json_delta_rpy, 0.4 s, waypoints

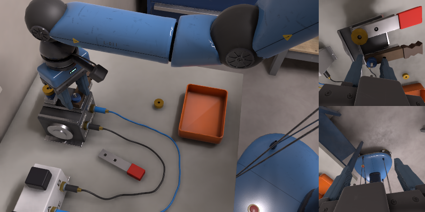R 528 -64 195, 0 0 -100, 0 -100 0, 94. L 576 460 123, 0 0 -100, -4 -100 0, 40. Base. Camera 173 690 721, 33 -45 -83, -79 -61 2

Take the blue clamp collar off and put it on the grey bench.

{"right": {"position": {"x": 0.2, "y": 0.4, "z": -0.2}}, "left": {"position": {"x": 0.1, "y": 0.3, "z": -0.1}, "rotation": {"roll": 0.0, "pitch": -0.1, "yaw": 0.0}, "grip": 0.00}, "base": {"forward": -0.1, "left": 0.0, "turn_left": 0.0}}
